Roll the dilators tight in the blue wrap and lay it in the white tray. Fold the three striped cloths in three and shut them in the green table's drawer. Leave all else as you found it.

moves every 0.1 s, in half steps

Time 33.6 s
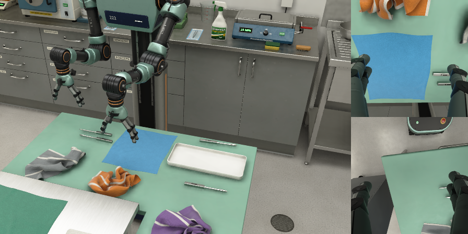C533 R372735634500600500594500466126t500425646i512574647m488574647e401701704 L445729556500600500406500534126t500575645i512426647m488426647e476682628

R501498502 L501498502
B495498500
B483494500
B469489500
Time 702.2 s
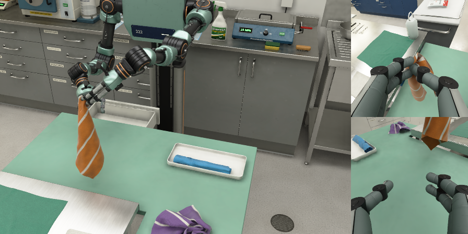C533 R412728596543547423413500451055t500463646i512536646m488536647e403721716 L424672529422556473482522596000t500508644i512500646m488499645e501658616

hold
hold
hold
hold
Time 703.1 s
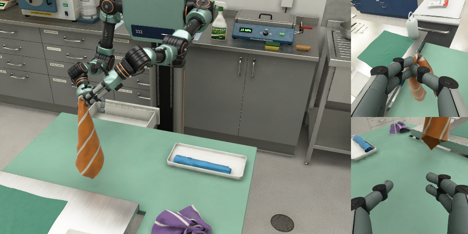C533 R412728597543547423413500451055t500463646i512536646m488536647e403721717 L424672529422556472482522596000t500508644i512500646m488499645e501657617

R500496492t500506499i500496500m500496500 L499498504500498500500
R498494486503506501500t500502500i500497500m500497500 L497496503500496500500
R495492478503510501500t500506499i500496500m500495500 L493498504500494500500
R493490471503514501500t500499500i500499500m500499500 L489496506500492500500
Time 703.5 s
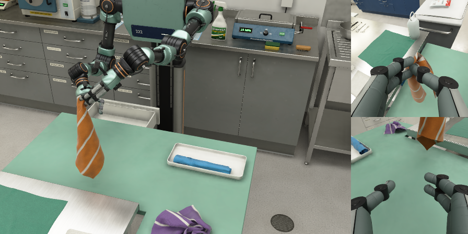C533 R411727593539549422410501456047t500468645i512532646m488532647e405721714 L422672529423557470479522595000t500508644i512500646m488499645e500658617

R490490463504516501500 L487498506500492500500
R487488460507518502500i500501500m500501500 L485498505501490502500
R486488456507518502500 L483498505499490503500
R486486456507520502500 L483496505498490501500
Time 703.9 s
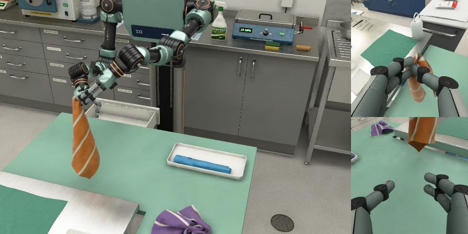C533 R407725583528553420405502468049t500466645i512533646m488532647e410720705 L419672530425556465472522594000t500508644i512500646m488499645e497660619

R484486457507520502500 L483496507500488500500
R485486461505520503500 L483496507500488500500
R485488461505522503500 L483498507500488500500
R486488462507520502500 L485498507500490500500
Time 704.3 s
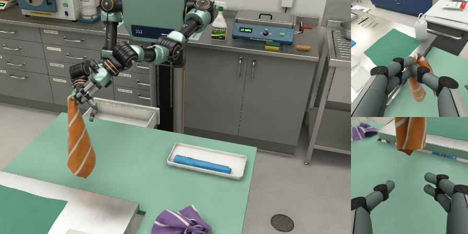C533 R404723574515557419402502482049t500466645i512533646m488533647e415718695 L415672530428556458464522591000t500508644i512500646m488499645e494661622

R487486464507520502500 L485498507500490500500
R487486466505520503500 L485496507500490500500
R489488472505518503500 L487496506498490501500
R491488478505514503500 L491496505499492503500
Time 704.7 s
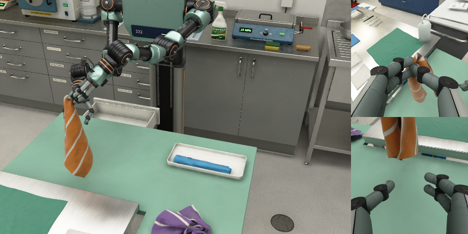C533 R400721567504560420400501496049t500466645i512533646m488533647e418715686 L411672531431556453458522588000t500508644i512500646m488499645e491662624

R493492485503510501500 L494498506501494502500
R494494489503508501500 L497498505500496500500
R498496494 L497498505
L501498504500498500500
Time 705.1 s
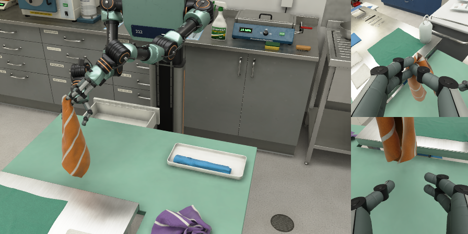C533 R399720565500562421400500500049t500466645i512533646m488533647e419713683 L410672531432556452456522587000t500508644i512500646m488499645e490662625

R501498502
hold
hold
hold
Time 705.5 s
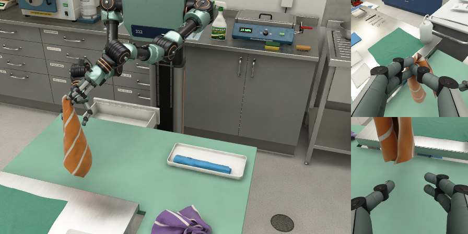C533 R399720565500562421400500500049t500466645i512533646m488533647e419713683 L410672531433556452455522587000t500508644i512500646m488499645e490662625

hold
hold
hold
hold
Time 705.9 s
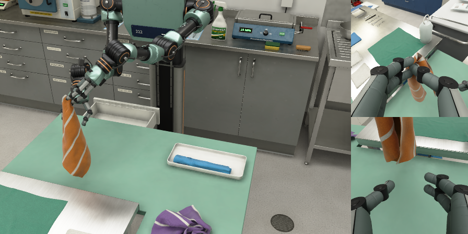C533 R399720565500562421400500500049t500466645i512533646m488533647e419713683 L410672531433556452455522587000t500508644i512500646m488499645e490662625

hold
hold
R504496499
R505496496
R508498491
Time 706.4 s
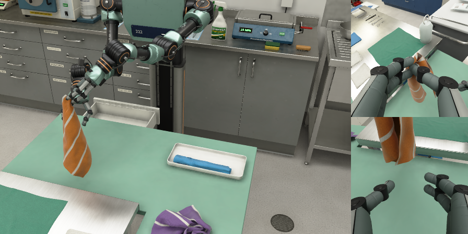C533 R399720564500562421400500500049t500466645i512533646m488533647e419713682 L410672531433556452455522587000t500508644i512500646m488499645e490662625

R511498488
R513498481
R516498476503498501500
R512500473
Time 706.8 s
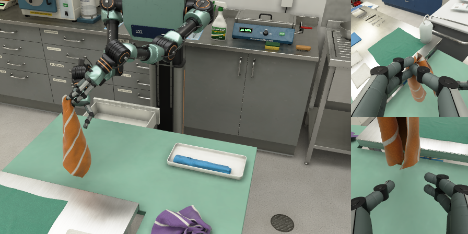C533 R402721559500563422400500499049t500466645i512533646m488533647e421711679 L410672531433556452455522587000t500508644i512500646m488499645e490662625

R511500474500498500500
R507500475
R502500474500500500500
R500500475500504500500
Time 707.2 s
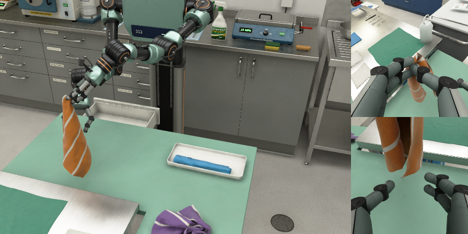C533 R403721553501563422400500499049t500466645i512533646m488533647e421708674 L410672531433556452455522587000t500508644i512500646m488499645e490663625

R498500473498508501500
R498502473498510501500
R496502474498510501500
R496504480
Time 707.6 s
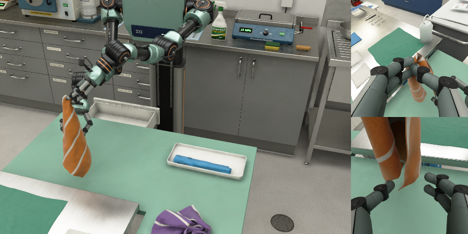C533 R402722547495562422400500506049t500466645i512533646m488533647e421705670 L411672531433556452455522587000t500508644i512500646m488499645e490663625

R495502485498506501500
R497500490
R498498494500502500500
hold
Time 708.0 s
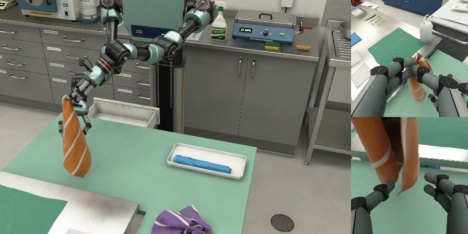C533 R401723545494562421400500508049t500466645i512533646m488533647e421703668 L410672531433556452455522587000t500508644i512500646m488499645e490663625

hold
hold
R504500501t500504500i500495500m500495500
R506500498
R506500498t500505500m500495500
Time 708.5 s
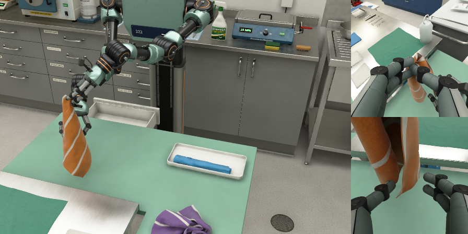C533 R401723545494562422400500508046t500467645i512531646m488531647e421703667 L410672531433556452455522587000t500508644i512500646m488499645e490663625

R506498498t500504500i500495500m500495500
Rt500504500i500495500m500495500
Rt500504500m500495500
Rt500504500i500496500m500495500
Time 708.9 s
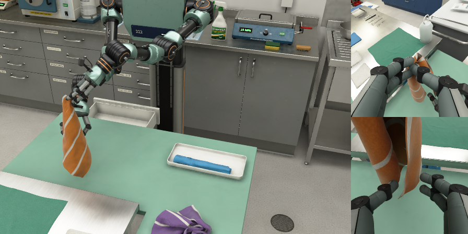C533 R402723544494562422400500508034t500473645i512525646m488524647e421702667 L410672531433556452455522587000t500508644i512500646m488499645e490663625

Rt500504500i500496500m500495500
Rt500504500i500496500m500495500
Rt500504500i500496500m500495500
Rt500504500i500496500m500495500
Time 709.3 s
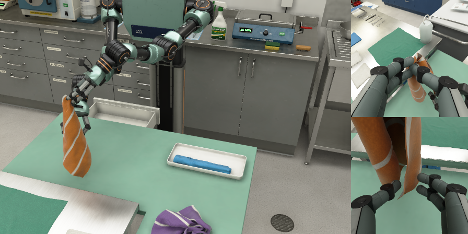C533 R402723544494562422400500508026t500477645i512521646m488519647e421702667 L410672531433556452455522587000t500508644i512500646m488499645e490663625

Rt500504500i500496500m500495500
Rt500504500i500496500m500495500
Rt500504500i500496500m500495500
Rt500504500i500496500m500495500
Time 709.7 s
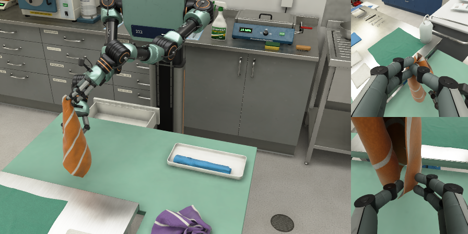C533 R402723544494562422400500508015t500482645i512516646m488513647e421702667 L410672531433556452455522587000t500508644i512500646m488499645e490663625

Rt500504500i500496500m500495500
Rt500504500i500496500m500495500
Rt500504500i500496500m500495500
Rt500504500i500496500m500495500
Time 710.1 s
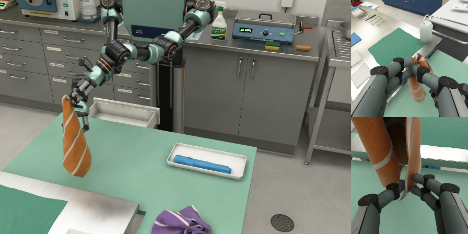C533 R402723544494562422400500508006t500486645i512512646m488508647e421702667 L410672531433556452455522587000t500508644i512500646m488499645e490663625

Rt500504500i500495500m500495500
Rt500504500i500495500m500494500
Rt500504500i500495500
Rt500505500i500495500
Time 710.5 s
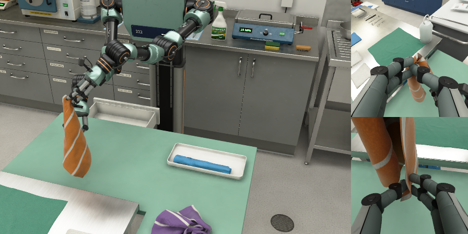C533 R402723544494562422400500508000t500490646i512507647m488504648e421702667 L410672531433556452455522587000t500508644i512500646m488499645e490663625

Rt500506500i500495500
Rt500506499i500495500
Rt500507497i500496498m500492497
Rt500517491i500488494m500484492
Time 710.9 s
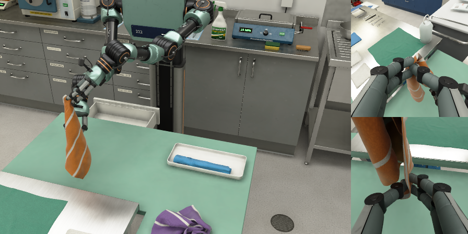C533 R402723544494562422400500508000t500492647i512504647m488505649e421702667 L410672531433556452455522587000t500508644i512500646m488499645e490663625

Rt500526484i500481489m500477487
Rt500528483i500479488m500476486
hold
hold
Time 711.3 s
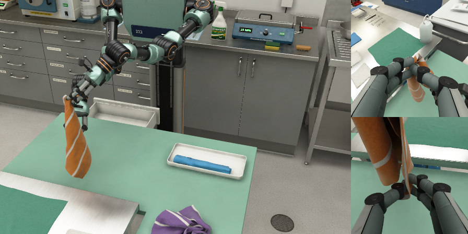C533 R402723544494562422400500508000t500494646i512502646m488503648e421702667 L410672531433556452455522587000t500508644i512500646m488499645e490663625

Rt500526484
hold
hold
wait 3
L506498505500502500500
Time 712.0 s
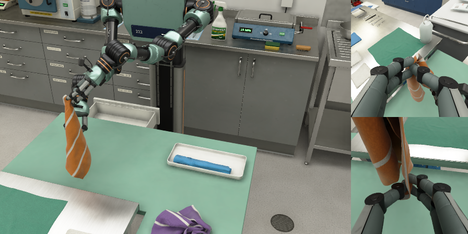C533 R402723544494562422400500508000t500494646i512502646m488503648e421702667 L410672531433556452456522587000t500508644i512500646m488499645e490663625

R501496504501498502500 L508498506499504498500
R500494506501496504500 L512498505497506497500
R500494506501494504500 L514500506496508495500
R499492509504492505500 L521502506496512493500
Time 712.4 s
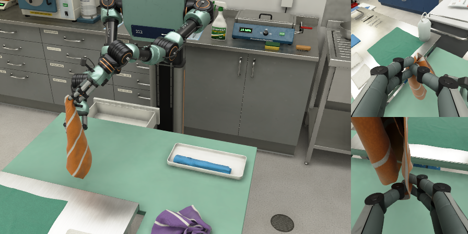C533 R402723545495562422400497504000t500494645i512502646m488503648e421703667 L413673531432557454461524589000t500508644i512500646m488499645e491663624

R497490511504488507500 L523502507495514491500
R497488511505486509500 L528502508495516491500
R497488511505486509500 L528502508495518491500
R497486511505486509500 L530504507494518489500
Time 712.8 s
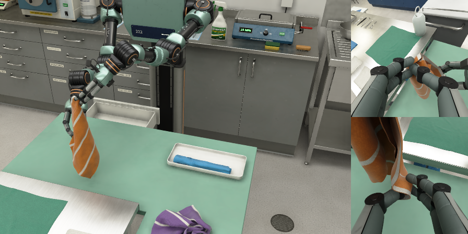C533 R401721547498565424401491494000t500494645i512502646m488503648e419703667 L418674532431560460474530592000t500508644i512500646m488499645e493664623

R500488513505486509500 L528504508494520487500
R500488513505486509500 L528504508493520490500
R499486511505486509500 L528502508493518490500
R499486511507486508500 L528504510494518489500
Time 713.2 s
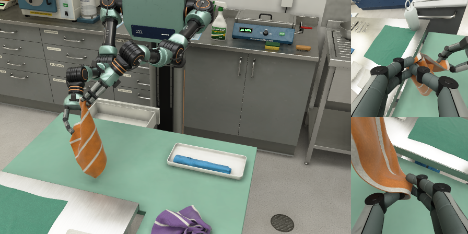C533 R401719549502568427402485484000t500495645i512502646m488503648e417702667 L423675533431564467489536593000t500508644i512500646m488499645e497665621

R499486511507486508500 L528504508494518487500
R500486513505484509500 L528506508494520487500
R502486512505484509500 L526504509494520489500
R501486510505486509500 L526504509494518489500
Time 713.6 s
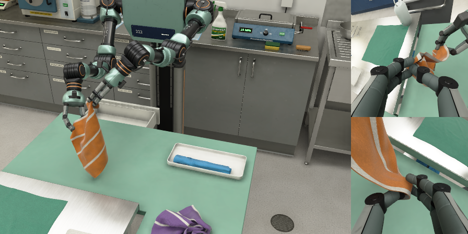C533 R401716551505571430406480472000t500495645i512502646m488503648e415701666 L429677535432569473505540591000t500508644i512500646m488498645e499663619

R501486510505486509500 L526506509493518490500
R501486510506486511500 L524506511493520490500
R502486512507486510500 L524506511494518489500
R504486511507486508500 L524504509494518489500
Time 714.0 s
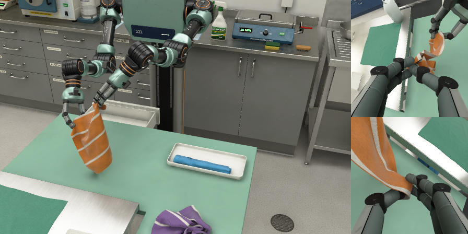C533 R401714553507575434411475462000t500495645i512502646m488503648e414700664 L434678536435573479521544588000t500508643i512500646m488498645e501663618

R503486510505486509500 L524506509494518487500
R503486510505486509500 L524506511494520487500
R503484510505484509500 L524506511493520490500
R504484511505484509500 L523506512493518490500
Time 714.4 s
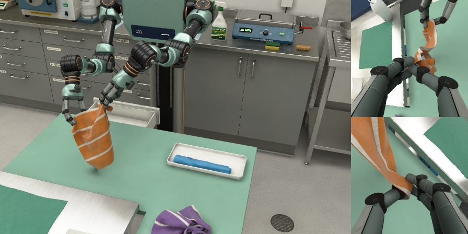C533 R401711554509577437418471452000t500495645i512501646m488503648e413698663 L439680538438577484536546581000t500508643i512500646m488498645e503662617

R504486511506486511500 L523506512494518489500
R503486510507486510500 L522506510494518489500
R505484509507486508500 L522506510494520489500
R505484509505486509500 L522508510494520487500
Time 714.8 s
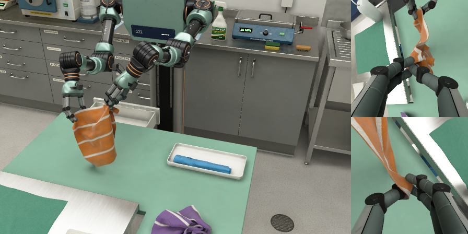C533 R402709556510581442425468442000t500495645i512501646m488503648e413696661 L443682539443581490551545573000t500508643i512500646m488498645e504661616

R507484508505486509500 L521506512492518488500
R507484508505486509500 L521506512493518490500
R507484510505486509500 L521508512494518489500
R507484510505484509500 L521510512494518489500
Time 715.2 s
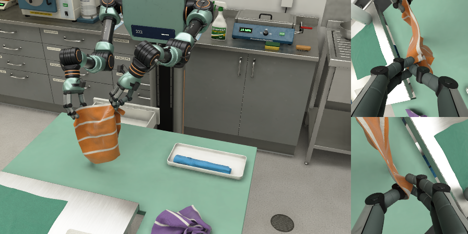C533 R403706558510584446434465434000t500495645i512501646m488503648e414694659 L448684541449585493564544564000t500508643i512501646m488498645e505661616

R507484508507484508500 L521510512493520490500
R507484508507486508500 L521510512494520487500
R509484508505486509500 L520508510494518487500
R509482508505486509500 L519508513494518489500
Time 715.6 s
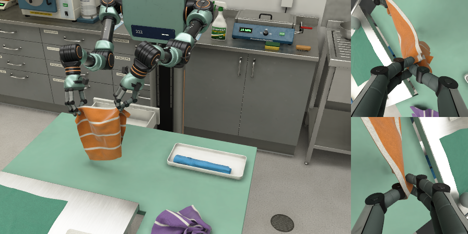C533 R405703559511586451444464425000t500495645i512501646m488503648e414691657 L452687543455589495575541552000t500507643i512501646m488498645e505661616

R509482508506486511500 L519510513493518490500
R509484508506486511500 L519508513493518490500
R511484507505486509500 L518508511494518489500
R511482507505486509500 L516510512494518489500
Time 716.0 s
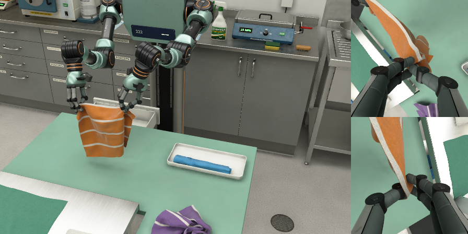C533 R406700560509589455453464419000t500496645i512501646m488503648e415688654 L455689544460592497583537541000t500507643i512501646m488498645e505663617

R511484509505486509500 L517510514494520487500
R509482508505486509500 L517510514494520487500
R511482507507486508500 L517510514493518490500
R511482507507486508500 L517510514493518490500
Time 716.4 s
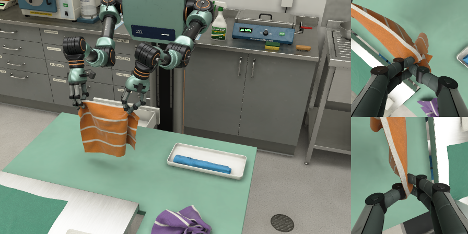C533 R408697561508591459464465414000t500496645i512501646m488504648e417685652 L459692546468595497591532527000t500507643i512501646m488498645e504666618

R511486507505486509500 L514510512495516491500
R508488506502490508500 L511508509498512492500
R508490504502492506500 L509504508496510493500
R506490505 L506502506496508495500
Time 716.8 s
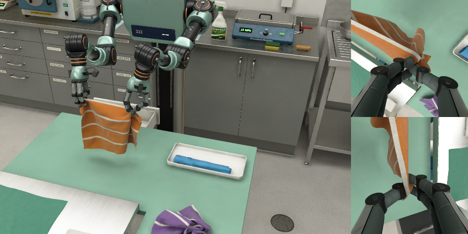C533 R410695562506592462473465410000t500496645i512501646m488504648e419683651 L461694548473596497595527517000t500507643i512500646m488498645e504668619

R503494503501496502500 L504502507
R501496504
hold
hold
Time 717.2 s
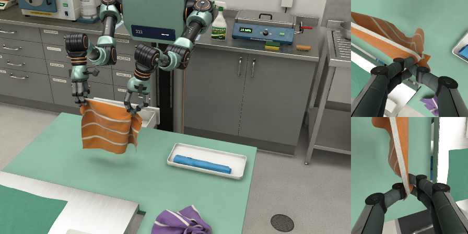C533 R411695562506593463475465410000t500496645i512501646m488504648e419682651 L462695548474597497595526515000t500507643i512500646m488498645e504669619

hold
hold
hold
hold
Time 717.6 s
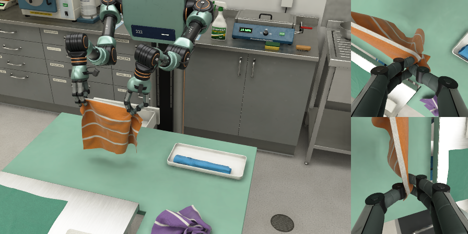C533 R411695562506593463475465410000t500496645i512501646m488504648e419683651 L462695548474597497595526515000t500507643i512500646m488498645e504669619

hold
hold
hold
hold
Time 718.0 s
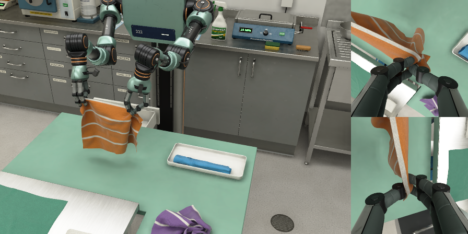C533 R411695562506593463475465410000t500496645i512501646m488504648e419683651 L462695548474597497595526515000t500507643i512500646m488498645e504669619

hold
hold
hold
hold
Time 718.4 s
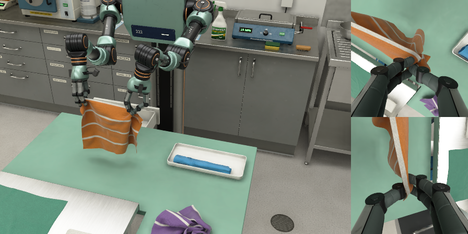C533 R411695562506593463475465410000t500496645i512501646m488504648e419683651 L462695548474597497595526515000t500507643i512500646m488498645e504669619

hold
hold
hold
hold
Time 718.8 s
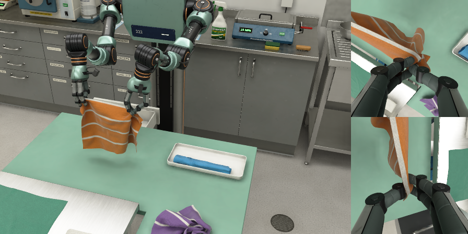C533 R411695562506593463475465410000t500496645i512501646m488504648e419683651 L462695548474597497595526515000t500507643i512500646m488498645e504669619

hold
hold
hold
hold
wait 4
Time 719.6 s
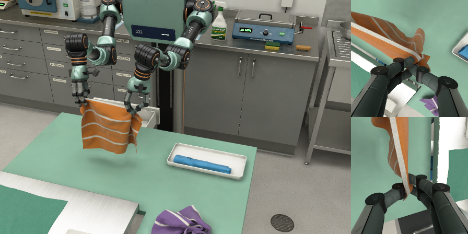C533 R411695562506593463475465410000t500496645i512501646m488504648e419683651 L462695548474597497595526515000t500507643i512500646m488498645e504669619

B497497500
B489491500
B479484500
B469476499
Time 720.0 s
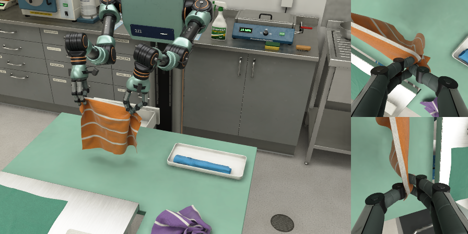C533 R409695565506593463475466409000t500496645i512501646m488504648e417683656 L461696551474596498595526516000t500507643i512500646m488498645e502669624

B461469499
B454464499
B450461499
B449460498
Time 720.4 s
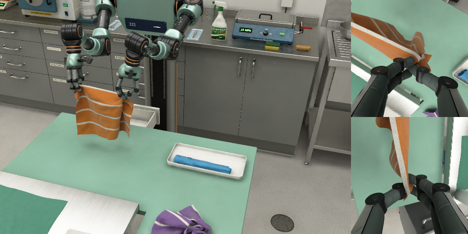C533 R397694593506593463474465410000t500496645i512501646m488504648e408683677 L449694579474596497595526515000t500507643i512500646m488498645e492669646

B449460499
B452463499
B454464499
B460469499
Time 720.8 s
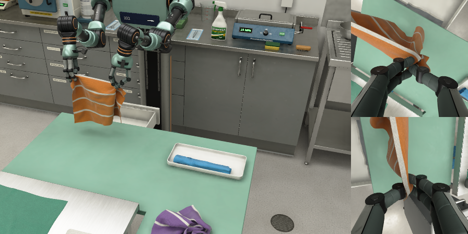C533 R388695614506593463474466410000t500496645i512501646m488504648e397682702 L439694600474597497595526515000t500507643i512500646m488498645e482669670

B469475499
B478482499
B488490500
hold
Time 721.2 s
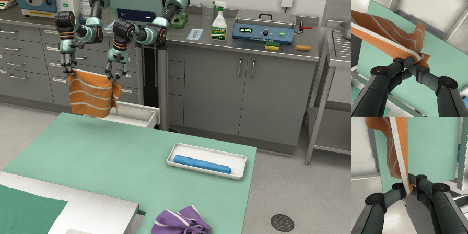C533 R382694627506593463474465410000t500496645i512501646m488504648e392682715 L433694613474597497595526514000t500507643i512500646m488498645e477668682

hold
hold
hold
R499494511500500500500
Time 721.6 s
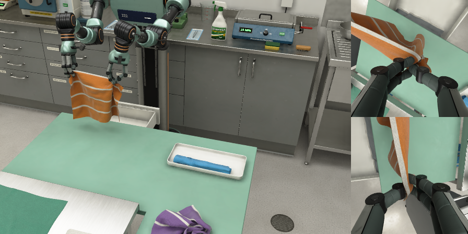C533 R383695625506593463474466410000t500496645i512501646m488504648e392683714 L435695611474596497595526515000t500507643i512500646m488498645e477669682

hold
hold
hold
hold
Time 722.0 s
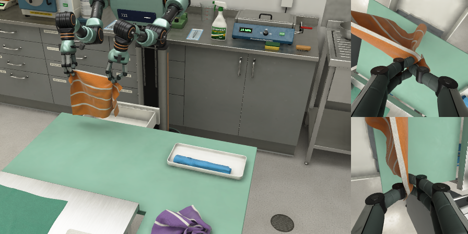C533 R383695626506593463474466410000t500496645i512501646m488504648e392682714 L434694612474597497595526515000t500507643i512500646m488498645e477669682

hold
hold
R500500506 L500500506
R500504506 L500504506498500501500
